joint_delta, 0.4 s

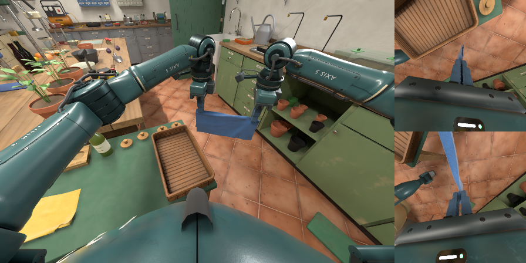R joints 91 44 -81 95 -89 99 -23, 489 -210 993, 1 0 -100, 96 -27 1, 7. L joints 88 2 -73 59 -101 103 130, 543 -15 993, 1 -1 -100, 96 -28 1, 2. Torso joints 367. Base. Head 0 45. Camera 111 0 1297, 71 0 -71, 0 -100 0

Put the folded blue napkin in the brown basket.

R497495502559507501686499 L507495493456501485343503 E501499
